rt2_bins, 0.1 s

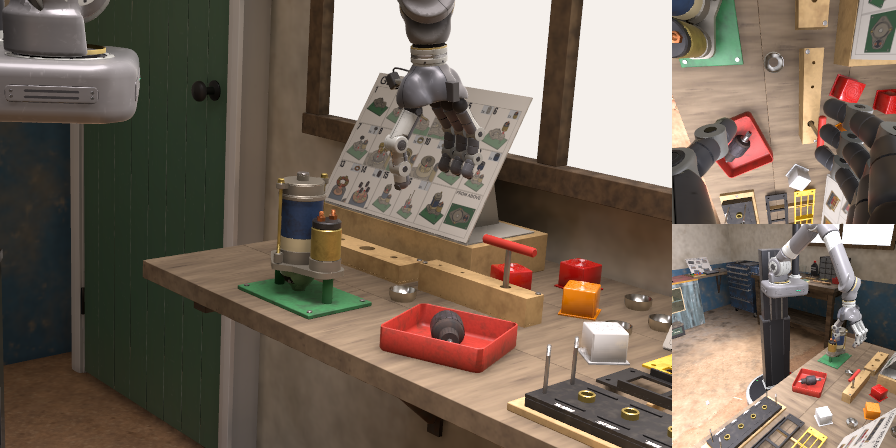R 644 182 1044, 11 5 -99, 89 44 13, 93, tips 0 -65 176, 30 50 178, 0 51 178, -30 49 178. Base. Camera 200 -1597 1382, 15 96 -23, 99 -15 5

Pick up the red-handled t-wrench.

0 145 123 122 130 125 131 134 128 130 128 128 125 128 128 125 128 128 125 128 128 128 128
